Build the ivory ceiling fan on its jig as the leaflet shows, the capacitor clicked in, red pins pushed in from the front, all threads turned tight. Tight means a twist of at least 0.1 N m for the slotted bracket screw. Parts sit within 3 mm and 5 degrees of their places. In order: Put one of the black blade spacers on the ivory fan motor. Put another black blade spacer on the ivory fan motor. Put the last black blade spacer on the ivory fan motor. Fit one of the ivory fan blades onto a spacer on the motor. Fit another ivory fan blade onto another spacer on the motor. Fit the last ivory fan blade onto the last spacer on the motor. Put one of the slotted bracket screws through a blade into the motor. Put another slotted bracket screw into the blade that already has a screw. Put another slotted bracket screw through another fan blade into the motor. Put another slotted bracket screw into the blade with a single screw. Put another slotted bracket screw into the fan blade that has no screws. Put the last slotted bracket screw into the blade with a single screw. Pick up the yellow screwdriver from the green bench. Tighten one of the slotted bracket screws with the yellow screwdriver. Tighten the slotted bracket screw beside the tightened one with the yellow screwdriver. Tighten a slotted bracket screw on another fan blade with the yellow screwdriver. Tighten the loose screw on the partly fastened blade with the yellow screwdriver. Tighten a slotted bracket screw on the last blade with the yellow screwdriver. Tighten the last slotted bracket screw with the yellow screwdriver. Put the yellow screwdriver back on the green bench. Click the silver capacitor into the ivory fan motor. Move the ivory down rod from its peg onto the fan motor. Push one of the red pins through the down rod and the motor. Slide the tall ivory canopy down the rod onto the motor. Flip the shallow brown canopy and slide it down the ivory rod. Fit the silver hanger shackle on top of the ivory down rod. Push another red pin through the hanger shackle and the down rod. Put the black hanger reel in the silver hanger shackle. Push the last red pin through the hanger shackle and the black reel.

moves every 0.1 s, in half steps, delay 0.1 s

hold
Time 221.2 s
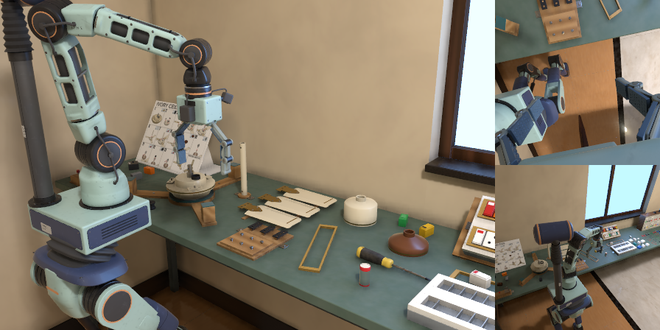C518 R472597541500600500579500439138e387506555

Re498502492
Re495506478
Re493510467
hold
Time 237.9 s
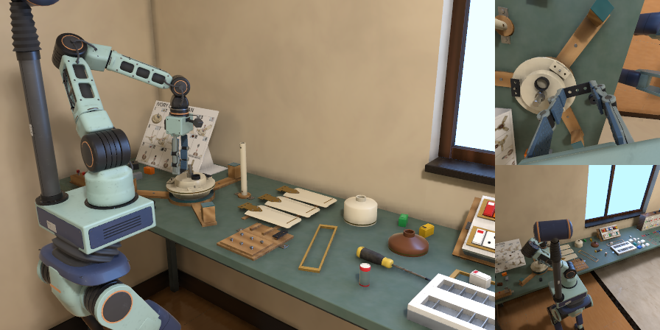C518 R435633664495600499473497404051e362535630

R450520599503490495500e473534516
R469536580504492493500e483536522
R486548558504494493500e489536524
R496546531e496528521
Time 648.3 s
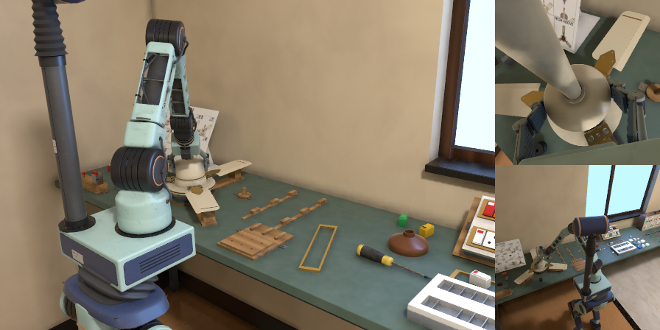C518 R444643682497578562600499506107e448520583

hold
hold
hold
hold
R502490494
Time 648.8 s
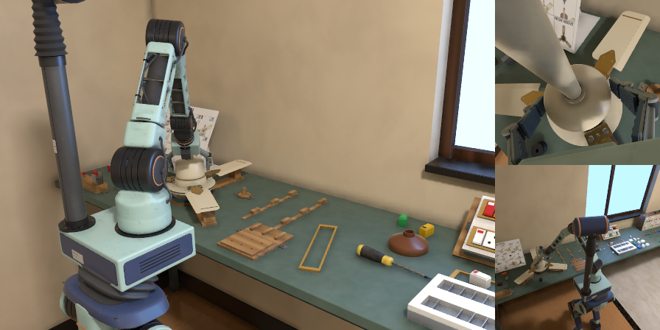C518 R444643682497578562600499506122e448520583

R502472482
R501456472
R501452469
R501450469
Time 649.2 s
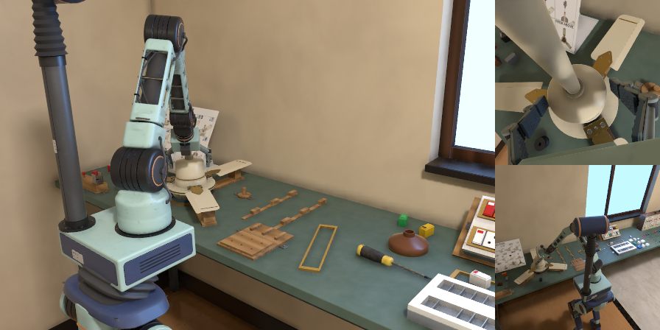C518 R444636678497578562600499506122e448515574

R502448468
R517458466499498494510
R544478462497492486500
R572494456497488479500
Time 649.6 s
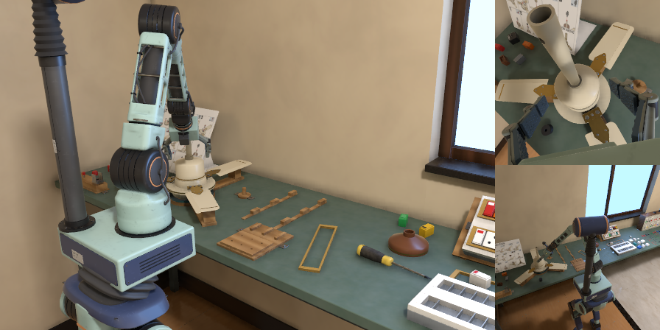C518 R447626671499578562600496507127e448510563

R598504452496486473500
R606512447494484472500
R610516445492486471500
R611516443492488471500
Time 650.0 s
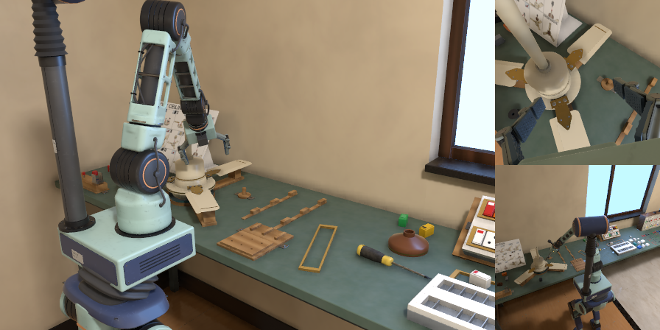C518 R465627661506580560596480517132e453509558

R608516441490488472500
R610516441488488471500
R609516440487488468500
R607516438486488470500
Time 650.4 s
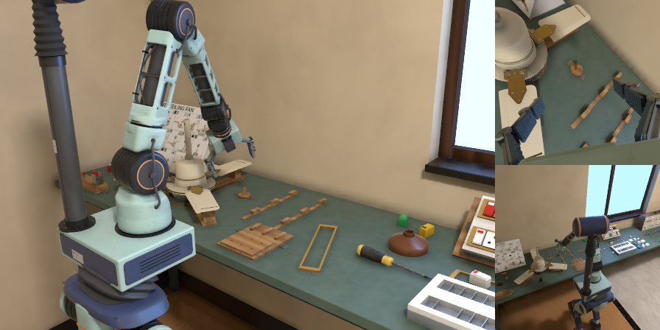C518 R489631648518581556587461529132e457509554

R607514438485488469500
R608514437483490467500
R605514437480490465500
R605514437477490466500
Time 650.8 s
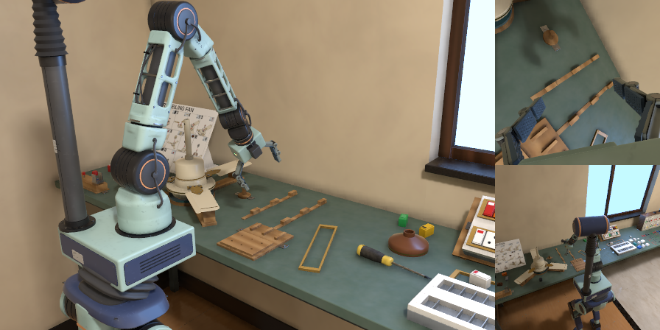C518 R516635633534581548570444544132e456510559

R606516436477490466500
R607516431475490465500
R606516433471492464500
R605516435469494463500
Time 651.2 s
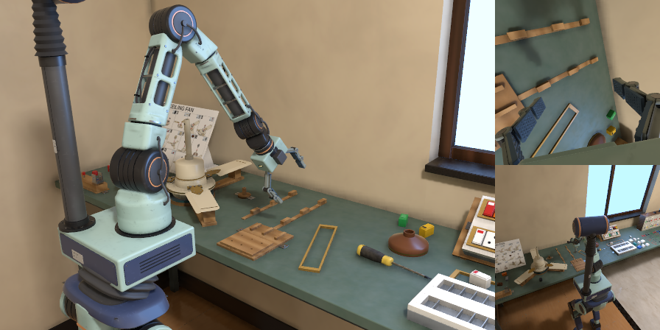C518 R536639620549578539553438558132e455513568

R604516432466494464500
R602518431464494464500
R602518431460494462500
R600520431457496463500
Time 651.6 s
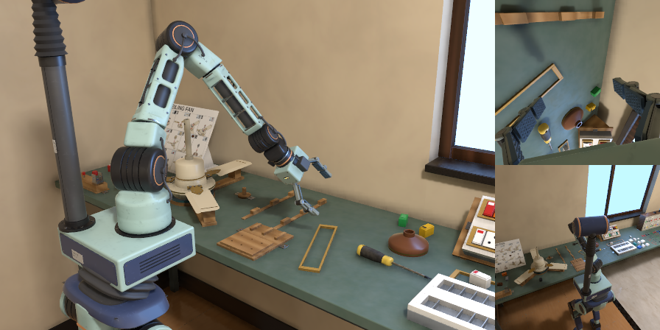C518 R561643603568570521531446578132e454533595

R601520430455498463500
R598522430451500466500
R593522434448502466500e496690579
R585526443449506469500e505690551
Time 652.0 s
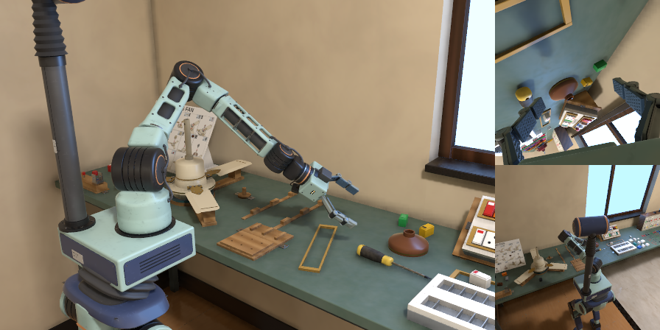C518 R583648587584555500518471594132e455567615

R577530452452508471500e502692530
R560530467464506479500
R541526484480502490500
R526520493
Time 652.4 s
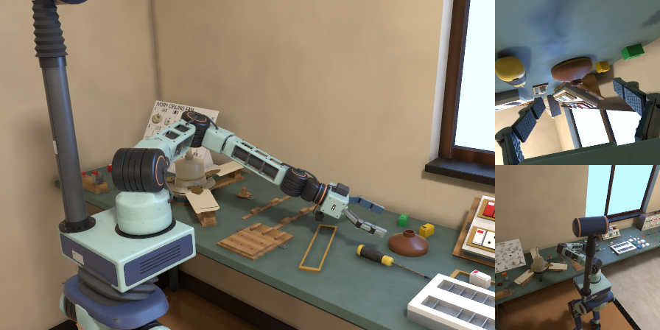C518 R597654578591538483519497598132e457594618

R510510499499500497500
hold
hold
hold
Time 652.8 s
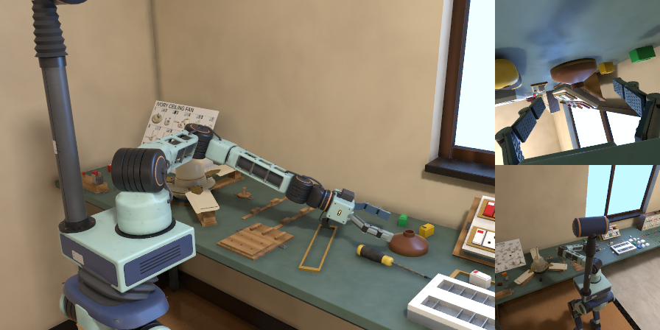C518 R600656577592536482520500598132e458601618

R516512498
R529524495
R536530492
R536528492
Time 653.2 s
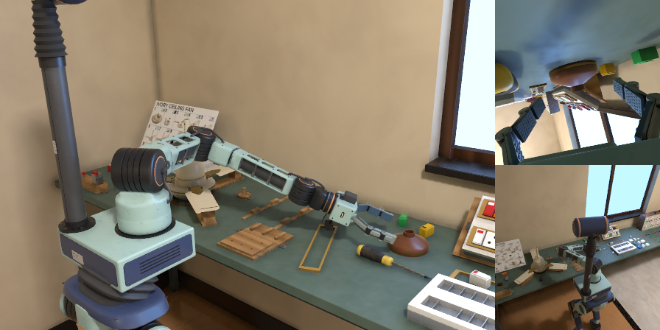C518 R605660577592536482520500598132e463605616

R534528491
R536530492500500500500
R532526495
R525520495
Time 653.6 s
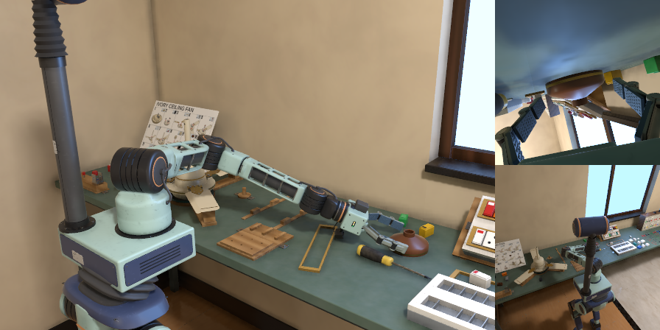C518 R611665575592536481520500598132e469609613

R512510496
hold
hold
hold
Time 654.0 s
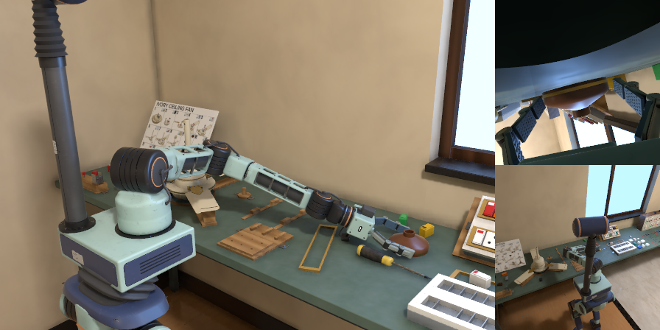C518 R615668574592536482520500598132e472612611

R500500500500500500475
hold
hold
hold
hold
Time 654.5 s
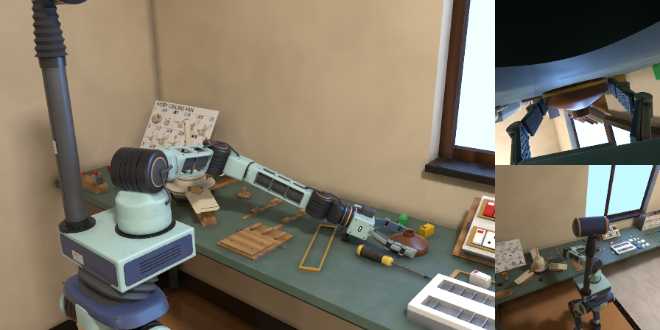C518 R615668574592536482520500598111e472612611

hold
R500492500500500500495
R500476500
R500460500
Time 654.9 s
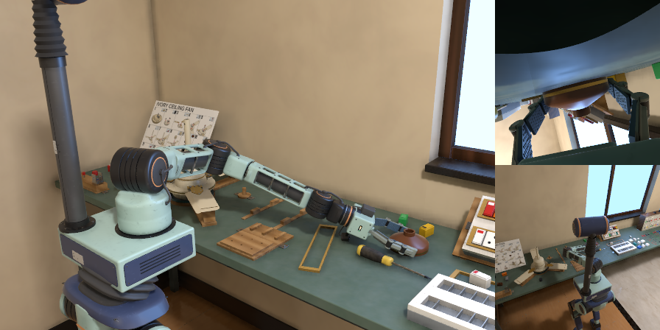C518 R615666574592536482520500598110e472610612

R500454500
R500458500
R500466500
R500478500
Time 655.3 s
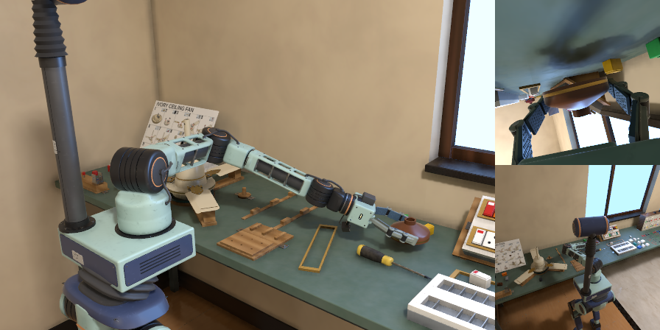C518 R615658574592536482520500598110e472603613

hold
hold
hold
R491480513514500500500
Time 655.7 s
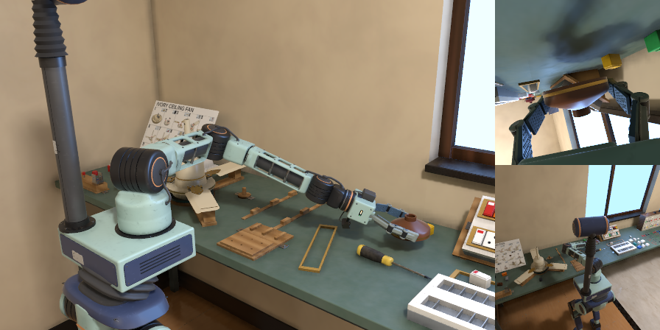C518 R615656574592536482520500598110e472600613

R481458528531498501500
R463444550543498504500
R449440567549496506500
R437438578552498508500
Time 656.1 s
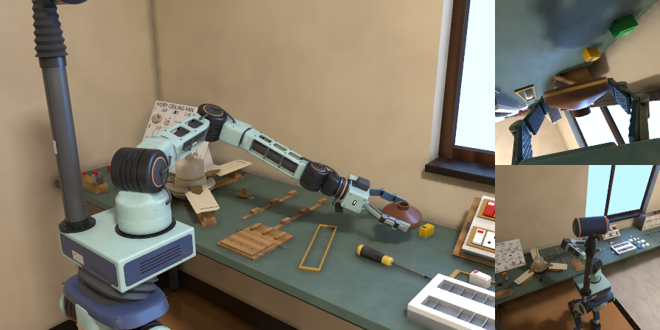C518 R609646582591540492519475595110e470585613

R430440581552498508500
R424444584552500508500
R422448583549500508500
R418446582550500511500
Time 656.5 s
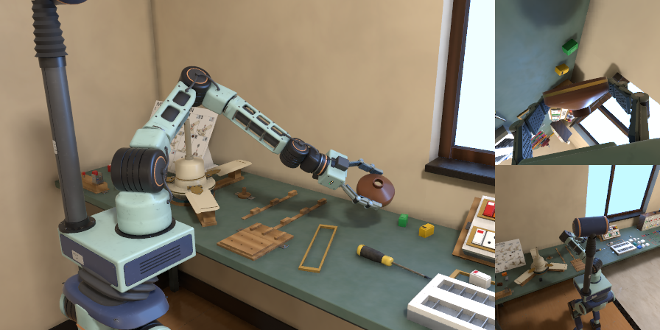C518 R591632602589544512521438576110e457552608

R415450579549500513500
R414450577547502512500e450412448
R414452577547502512500e449424450
R411454574547502512500e447436449
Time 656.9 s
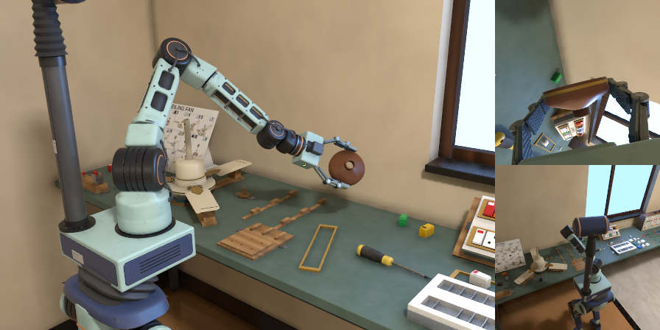C518 R572620619585545527528417549110e445532597

R409456574546502513500e447444449
R407454573546502513500
R406456570545502515500
R403458568545500515500
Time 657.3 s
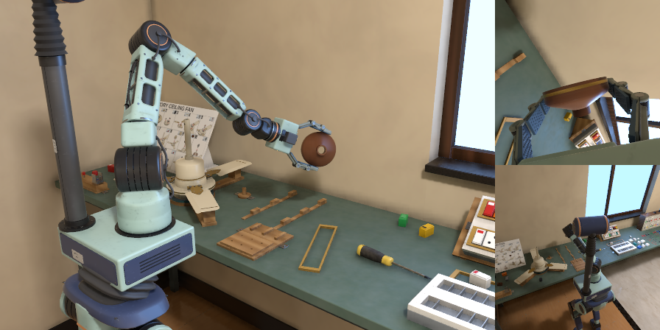C518 R551611634581542541538409517110e433521586

R401458567545500515500
R402458565544500517500
R402460563541500517500
R400462561542500516500
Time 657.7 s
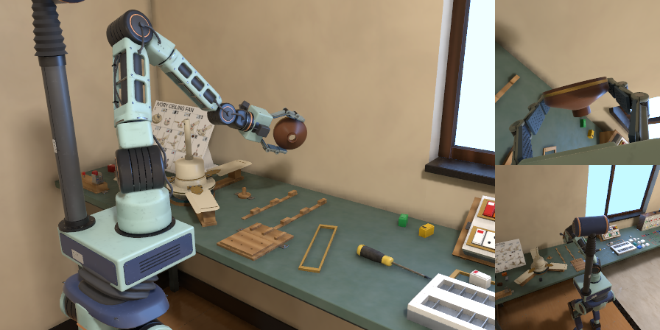C518 R529601649576536554550414486110e424515575

R399462560542498516500
R397464559541498517500
R396464557541498517500
R394464557541496517500
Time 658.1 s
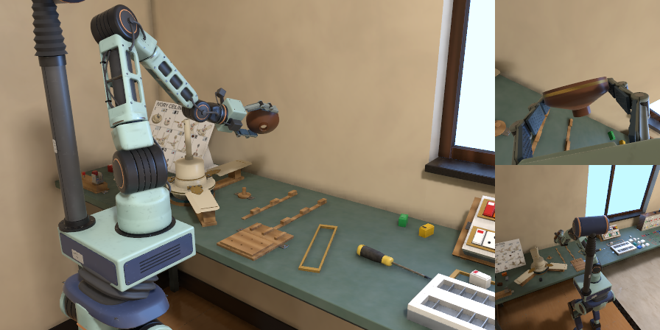C518 R506593661572526564560430461110e418512567

R393464554541494517500
R392466552540494519500
R390468552540494519500
R389470549540492516500
